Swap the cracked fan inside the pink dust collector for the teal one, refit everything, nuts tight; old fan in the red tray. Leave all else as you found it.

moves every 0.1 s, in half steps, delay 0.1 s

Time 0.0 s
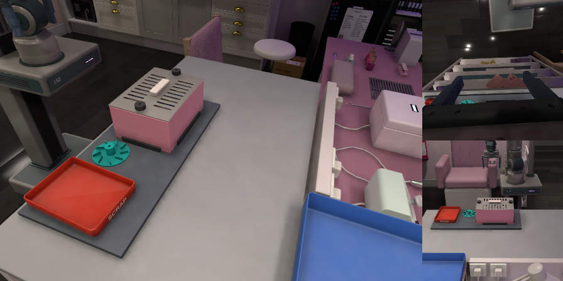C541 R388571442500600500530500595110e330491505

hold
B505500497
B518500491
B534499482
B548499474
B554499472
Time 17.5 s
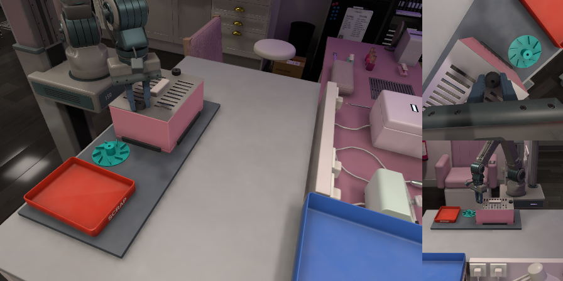C541 R465600394500600500410500457027e417499455

hold
R501500501500500500510
hold
hold
hold
R496500499500510500500
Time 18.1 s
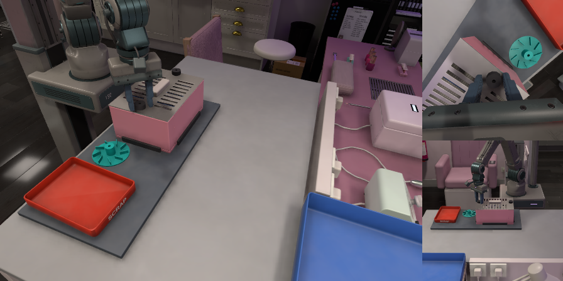C541 R466600394500600500410500456037e418499455

R497500500500546500500
R500500500500584500500e516500512
R500500500500606500500
R500500500500610500500
R499500499499610501500
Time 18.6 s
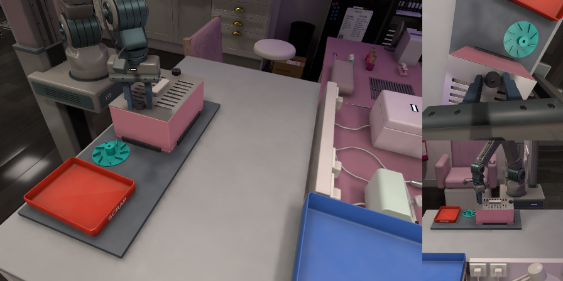C541 R465600394500600500400500505037e420499457

R500500500499610501500
R501500501500610500500
R500500500500610500500
R500500500500610500500
R501500501500610500500
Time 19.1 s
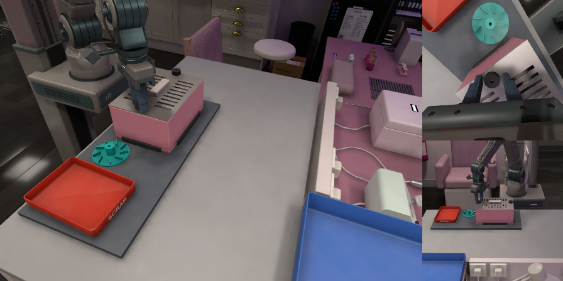C541 R465600394500600500450500586037e423499459

R501500501500610500500
R500500500500610500500
R500500500500610500500
R500500500500610500500
R500500500500610500500
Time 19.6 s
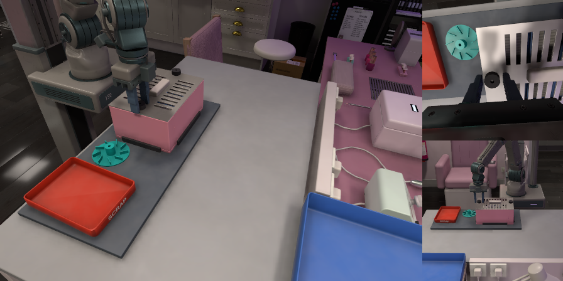C541 R465600394500600500553500585037e427500462

R500500500500610500500
R500498500500610500500
R500500500500608500500
R500500500500608500500
R500500500500610500500
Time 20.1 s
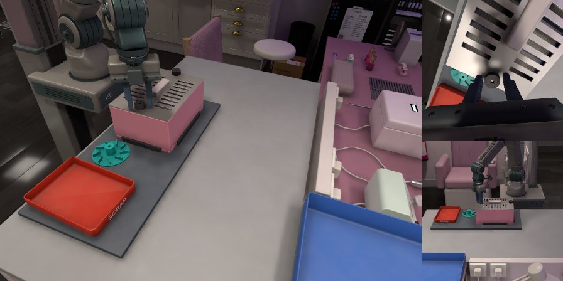C541 R465600394500600500600500503037e431500465

R500500500500610500500e526506516
R500500500500610500500
R500500500500610500500
R499500499500610500500
R499500499500610500500
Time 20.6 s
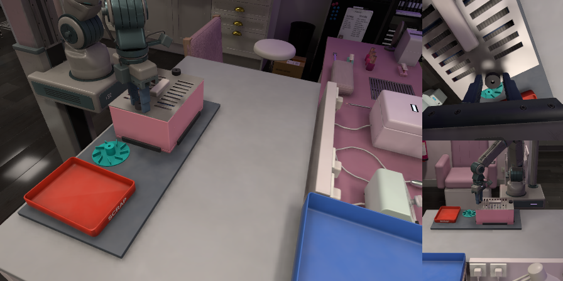C541 R465600394500600500565500424037e437502468

R500500500499610501500
R500500500499610501500
R500500500500610500500
R500500500500610500500
R500500500500602500500
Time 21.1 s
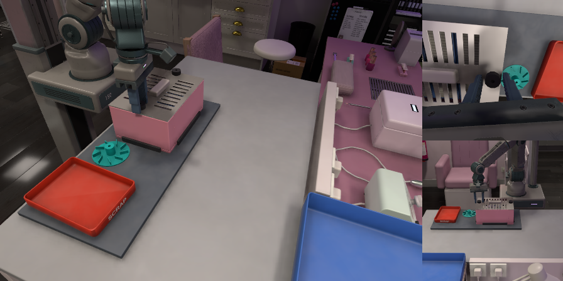C541 R465600394500600500472500404037e444505471

R501500501500566500500
hold
R499500499
R499500499500500500463
hold
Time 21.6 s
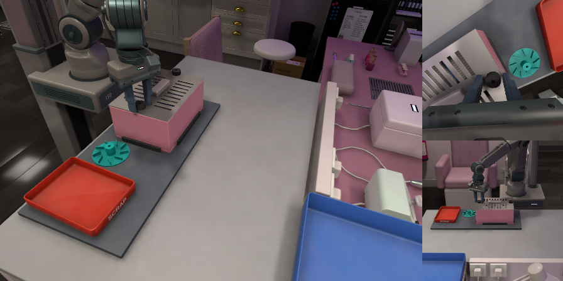C541 R465600394500600500430500429037e448507473

hold
hold
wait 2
R500500500500456500500
R500500500500412500500
R500500500500390500500
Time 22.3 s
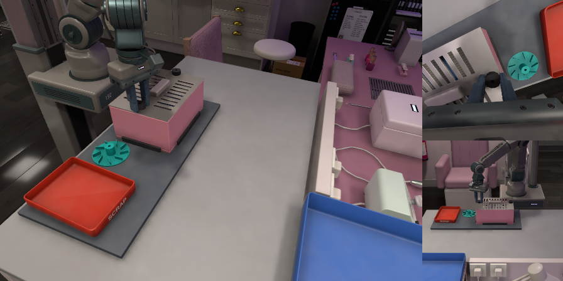C541 R465600394500600500445500416026e447506473

R501500501500390500500
R501500501500390500500
R501500501500390500500
R501500501500390500500
R501500501500390500500
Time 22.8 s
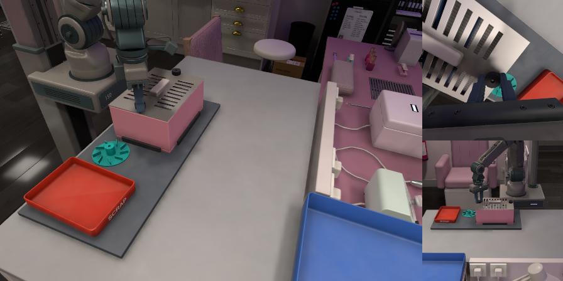C541 R465600394500600500540500408026e439502469

R501500501500390500500
R501500501500390500500
R500500503500390500500
R500500503501390501500
R500500503501390501500
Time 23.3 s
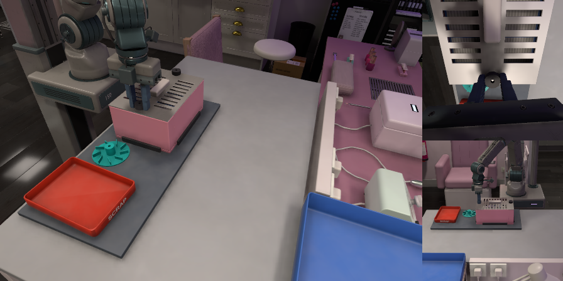C541 R465600394500600499599500483026e432500465

R500500503501390501500
R500500503501390501500
R500500503501390501500
R500500503501390501500
R500500503501390501500
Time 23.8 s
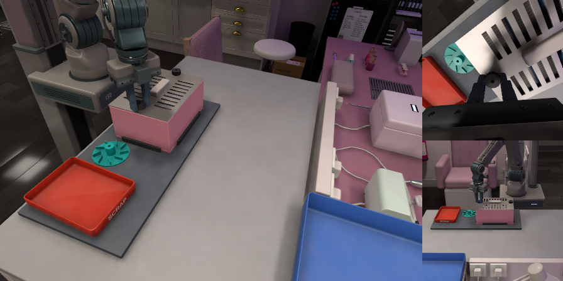C541 R465600394500600499568500573026e427499462

R500500503501390501500
R500500503501390501500
R500500503501390501500
R500500503501390501500
R500500503500390500500
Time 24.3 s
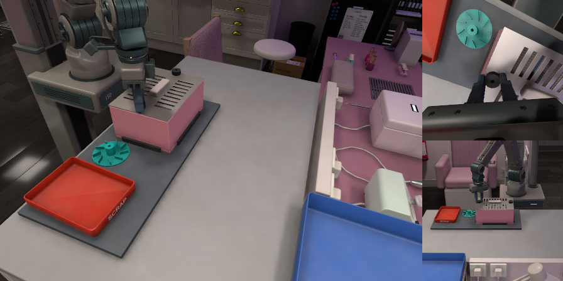C541 R465600394500600500476500597026e424499460

R500498503500390500500
R499498501501390501500
R499498501500390500500
R500498500500390500500
R500498500500390500500
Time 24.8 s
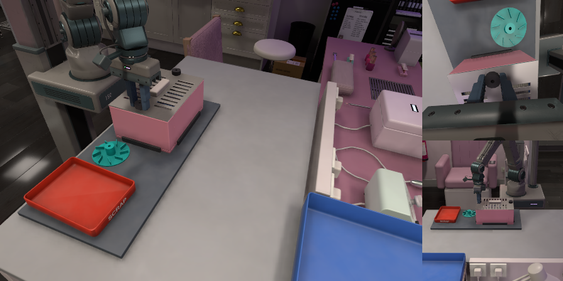C541 R465599394500600500406500533026e420499457

R500498500500392500500e493500496
R500498500500398500500
R500498500500434500500
R500498500500474500500
hold
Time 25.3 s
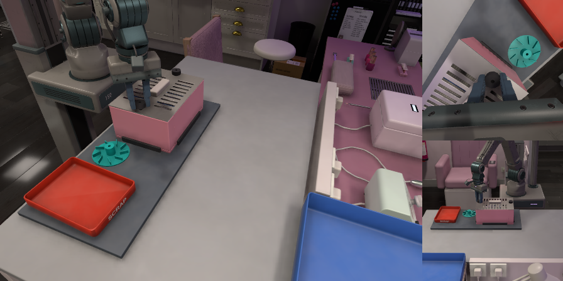C541 R465599394500600500410500457026e418499456

hold
R501478499500506500500
R504460496500514500500
R519458485500540500500
R540474472500568500500
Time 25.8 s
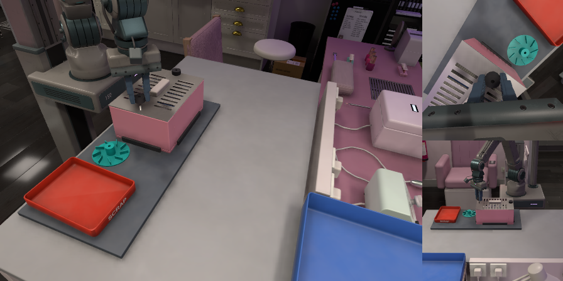C541 R466594394500600499407500464026e417498457

R565490452500582500500
R581500439500584500500
R583506436500584500500
R579514440500584500500
R567536453499586499500
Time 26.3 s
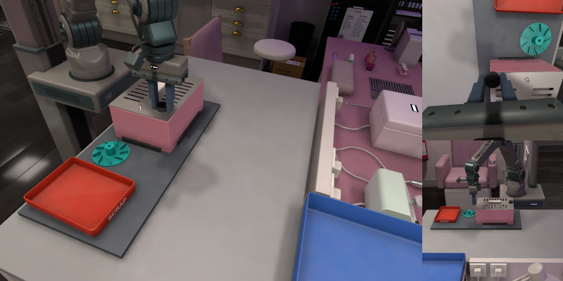C541 R484592380500600500406500535026e430507448

R554562460499586499500
R547584465499584499500
R544594465500584500500
R543600466499584501500
R540598469499584501500
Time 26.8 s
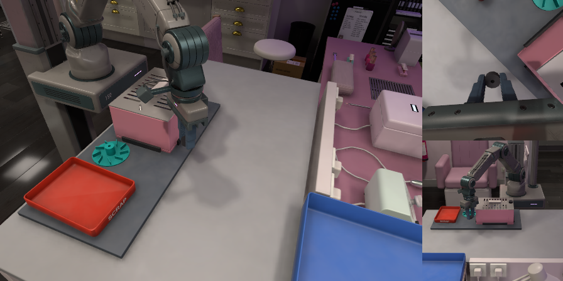C541 R498611370500600500457500590026e446522438

R528592480499580499500
R515582490499572499500
R503558497499544499500e525530499
R500536500500516500500
R499516501
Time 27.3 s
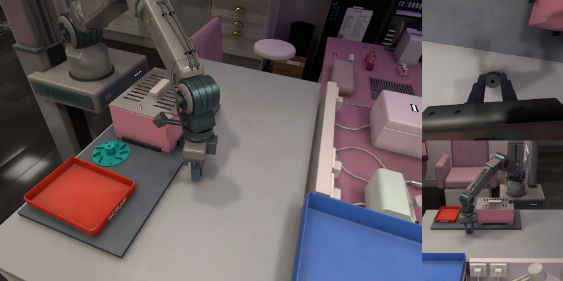C541 R503631366500600500512500599026e457537433

R499504499500500500500
hold
hold
R500504500500500500512
hold
R500502500
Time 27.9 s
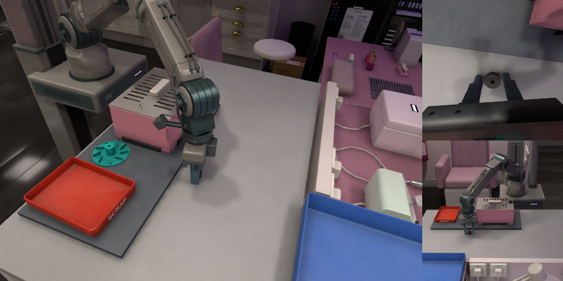C541 R503632366500600500512500599038e458538433

hold
hold
hold
R500474500
R500448503500508500500
R495424517500544500500
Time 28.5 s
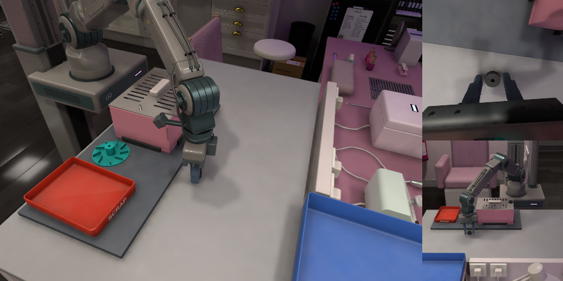C541 R503629366500600500513500599038e458537433

R491414533500580500500
R489408553500598500500
R485408563500602500500
R482410568500602500500
R482412568501602501500
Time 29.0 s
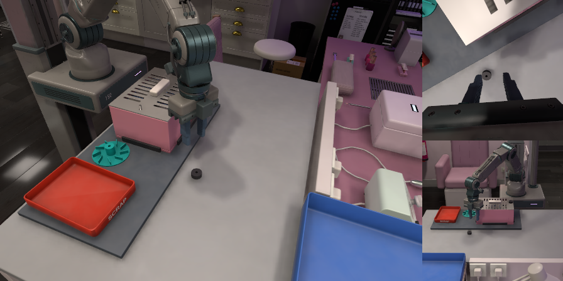C541 R500607378500600499577500564038e455523447

R482424571501604501500
R482442574500604500500e485456580
R478466587500602500500e482458585
R476484601501602501500
R471494608501602501500
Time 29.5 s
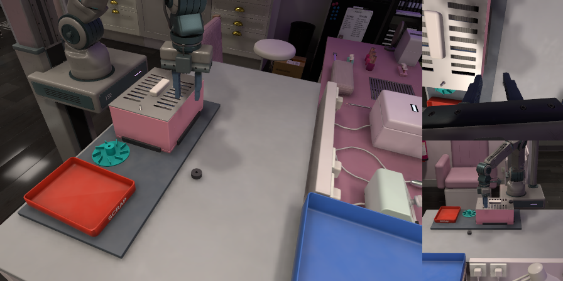C541 R495592398501600499597499478038e450510468

R470496610500602500500
R470498612500604500500
R472498611501604501500
R474496608501602501500
R474496602501602501500e439476561
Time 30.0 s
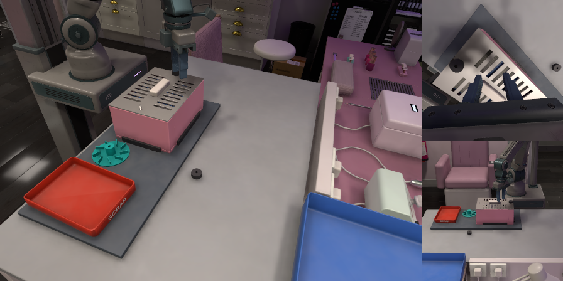C541 R487591427500600500541500409038e437499489

R478498584500604500500
R487498560500596500500
R494500530501562501500
R497500511501524501500
hold
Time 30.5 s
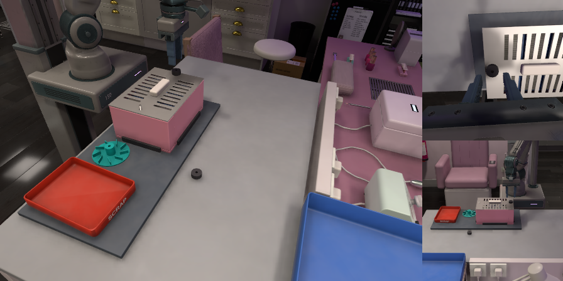C541 R483590443500600500469500405038e427496501

hold
R501516499
R501534499499500501500
R500540500
R501536501
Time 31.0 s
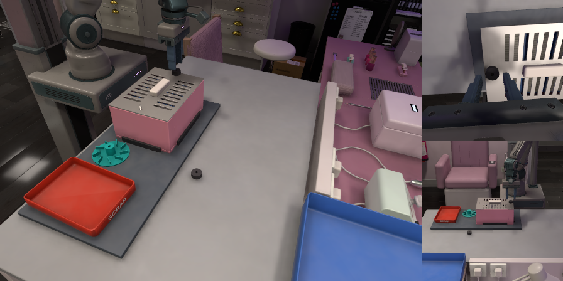C541 R483595443499600499469499405038e430497501

R500530500
R500524500
R500512500
hold
hold
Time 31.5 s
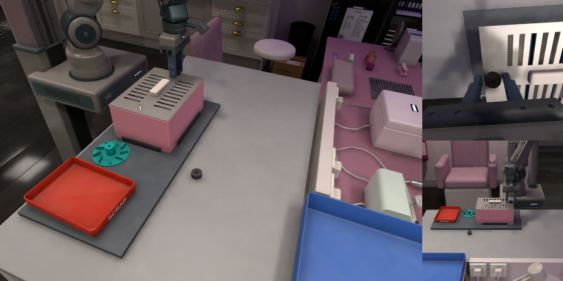C541 R483601443499600499469499405038e434499502

R500500500500500500462
hold
hold
hold
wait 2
R500500500500456500500
